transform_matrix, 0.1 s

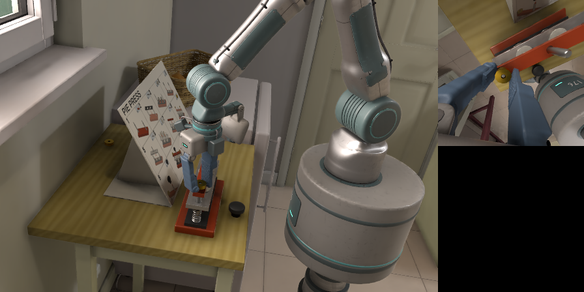R 418 209 145, -6 -8 -100, -67 -73 10, 28. Base. Camera 348 1070 710, 5 -88 -47, -99 -11 11
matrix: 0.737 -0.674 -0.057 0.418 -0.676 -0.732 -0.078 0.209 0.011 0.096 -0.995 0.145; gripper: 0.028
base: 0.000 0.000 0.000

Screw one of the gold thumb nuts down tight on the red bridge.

matrix: 0.275 -0.958 -0.080 0.415 -0.962 -0.274 -0.021 0.216 -0.001 0.083 -0.997 0.145; gripper: 0.019
